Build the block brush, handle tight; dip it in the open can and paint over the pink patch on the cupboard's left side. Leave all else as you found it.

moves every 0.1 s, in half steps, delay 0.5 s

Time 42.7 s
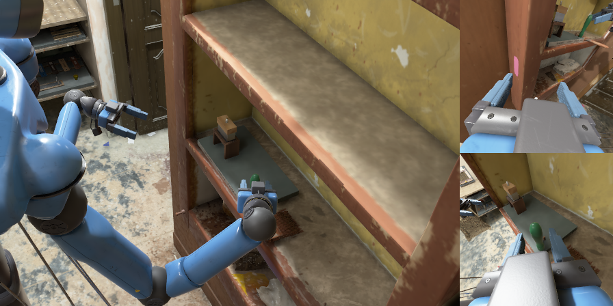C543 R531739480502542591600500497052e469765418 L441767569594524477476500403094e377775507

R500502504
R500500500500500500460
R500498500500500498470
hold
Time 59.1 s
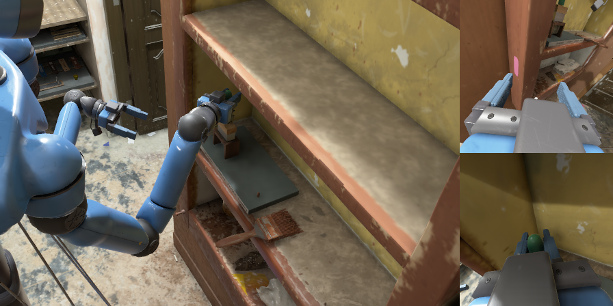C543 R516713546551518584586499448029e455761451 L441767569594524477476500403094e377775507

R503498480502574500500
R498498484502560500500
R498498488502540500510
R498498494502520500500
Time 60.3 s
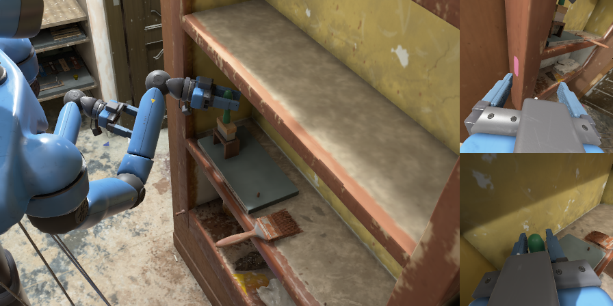C543 R520713537598517492492500400039e444745477 L441767569594524477476500403094e377775507

R493500520500422500500
R489500518500422500500
R489498518500428500500
R487500518502430500500
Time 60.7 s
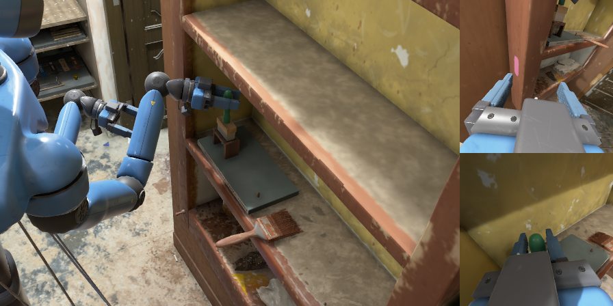C543 R520713539598517500500500400039e444748474 L441767570594524477476500403094e377775507

R486502516502432500500
R484500514500434500500
R484500510500434500500
R482500507500432500500
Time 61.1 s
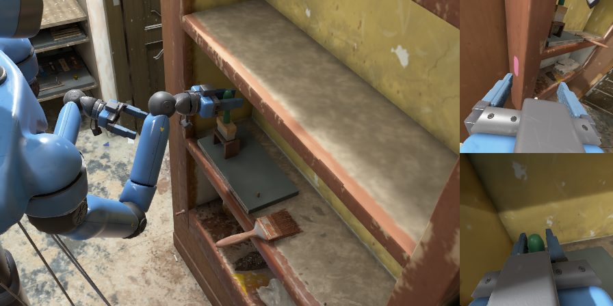C543 R519713542585518550551500414039e447758460 L441767569594524477476500403094e377775507

R480502505498428502500
R480502503498426502500
R478502499500420500500
R476502495500412500500
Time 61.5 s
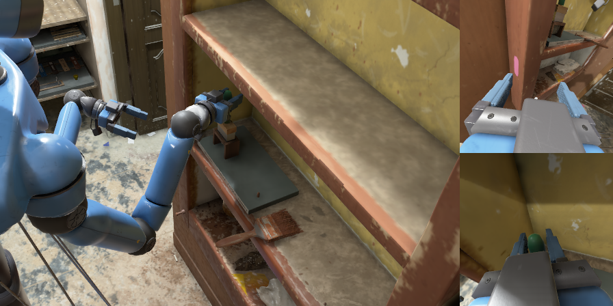C543 R516713546550518585586500449039e455761451 L441767570594524477476500403094e377775507

R478500491500414502500
R482498487500424502500
R482498487500432500500
R484498488498438500461
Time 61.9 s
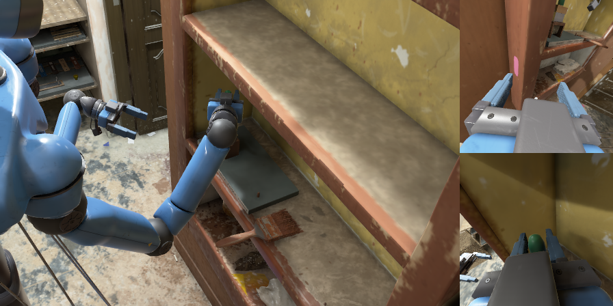C543 R511713547500518598600500500039e468757449 L441767569594524477476500403094e377775507

R488498488498448500500
R490500490500462500500
R494500494500480500500
hold
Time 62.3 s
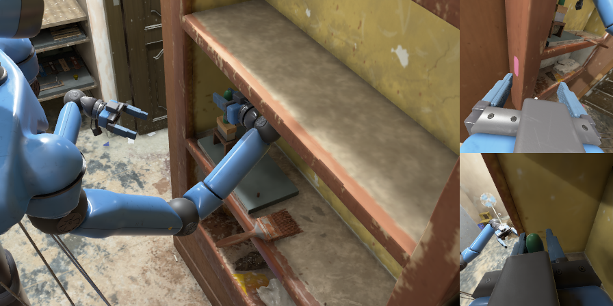C543 R507713545443517580581500558039e484741455 L441767569594524477476500403094e377775507

hold
hold
hold
R502500504498518500500
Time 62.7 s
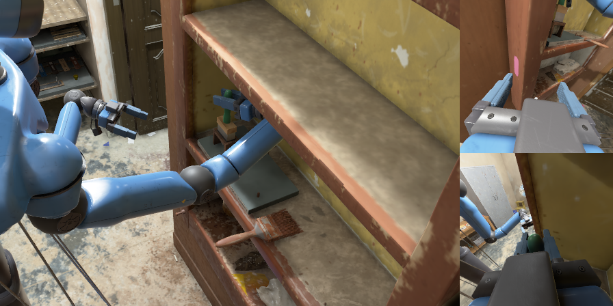C543 R504713543416517552553500585029e492721463 L441767570594524477476500403094e377775507

R506502510498536500500
R508502510500550500500
R512502510500558500500
R516502510500566502500
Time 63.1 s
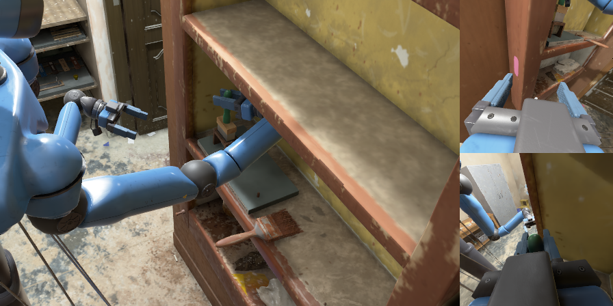C543 R504713542415517550550500586029e493719464 L441767569594524477476500403094e377775507

R520502513500574502500
R520502511498578500500
R522502507498578500500
R522500503500578502500
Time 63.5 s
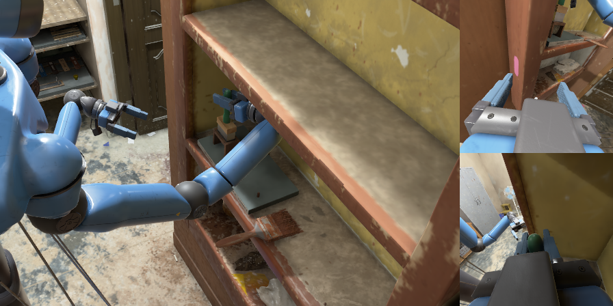C543 R505713545433518572573500568029e488732459 L441767569594524477476500403094e377775507

R522500499500574502500
R520500497500572502500
R520500493500570502500
R518500491500568500500
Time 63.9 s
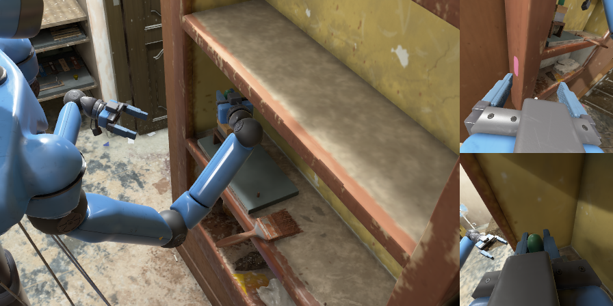C543 R510713547481518596598499520029e475751451 L441767569594524477476500403094e377775507

R516500490500566500500
R514500488500566500500
R512500486500568500500
R513500482500570502500
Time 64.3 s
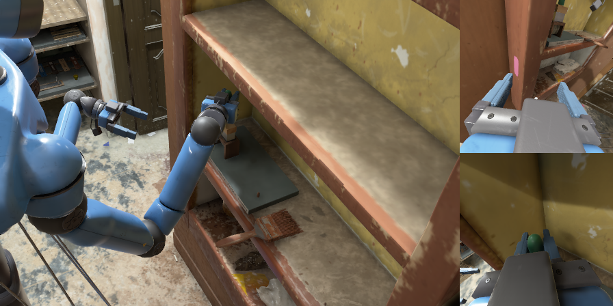C543 R514713546534518592594499465029e460760449 L441767569594524477476500403094e377775507

R511500480500572502500
R507498480500576500500
R503498480500574500500
R499498482500560500500
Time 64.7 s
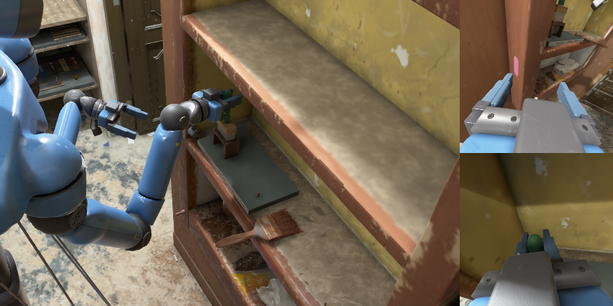C543 R518713544574518565566499425029e450761455 L441767569594524477476500403094e377775507

R496496488500540500510
R498496494502520500500
hold
hold
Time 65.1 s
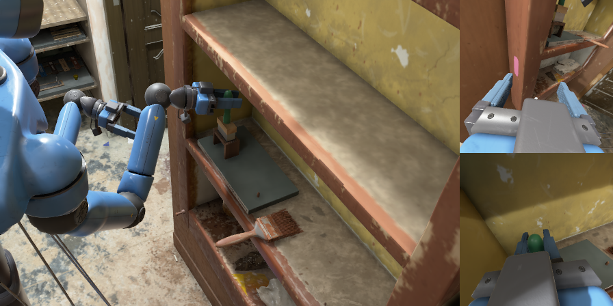C543 R520713540597518517517499401029e445754467 L441767569594524477476500403094e377775507

R498500500500492500500
R500500506500476500500
R502502512500456502500
R499502518500436502500
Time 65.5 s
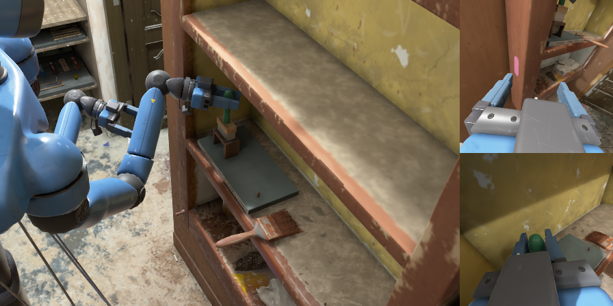C543 R520713538598517492492500400039e444745476 L441767570594524477476500403094e377775507

R493500520500422500500
R491498518500422500500
R490498516500428500500
R487500518500432500500
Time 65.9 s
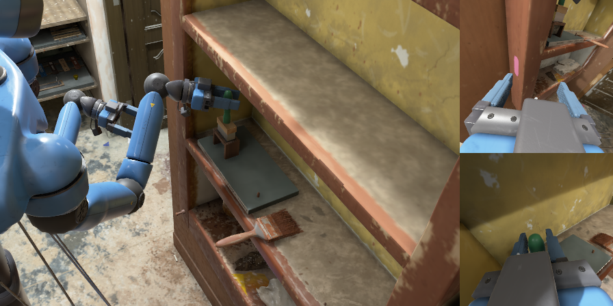C543 R520713539598518504505500400039e444748474 L441767570594524477476500403094e377775507

R485502518500432500500
R484502514500434500500
R482502509500434500500
R482500507500432502500
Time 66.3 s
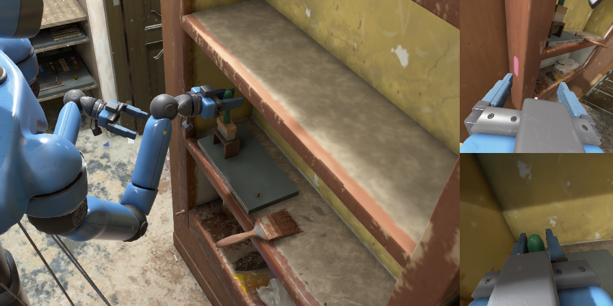C543 R518713543581519556557500418039e447758460 L441767569594524477476500403094e377775507

R482500505500428502500
R480502501500426500500
R478502499500422500500
R476502497498414502500
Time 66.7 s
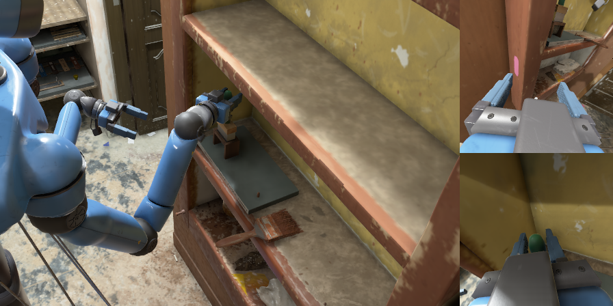C543 R515713546544518588589500455039e455761451 L441767570594524477476500403094e377775507

R478500491498414502500
R480498487500422502500
R482498487500432500500
R486498488500440500461
